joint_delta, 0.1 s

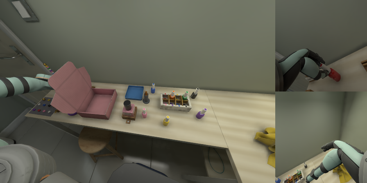R joints 44 105 37 137 -116 114 -92, 359 -242 402, 50 56 -67, 72 -69 -4, 81, tips 13 -10 103, 18 89 104, 3 90 105. L joints 94 113 -117 97 25 -27 111, 487 657 69, 29 20 -93, -77 -53 -36, 21, tips 13 -23 104, 18 -56 106, 4 -56 105. Torso joints 162. Base. Head 19 36. Camera 195 30 472, 60 27 -75, 32 -94 -8

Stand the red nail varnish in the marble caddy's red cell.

L498498499498496502505501t500500500 B500500500 E500499
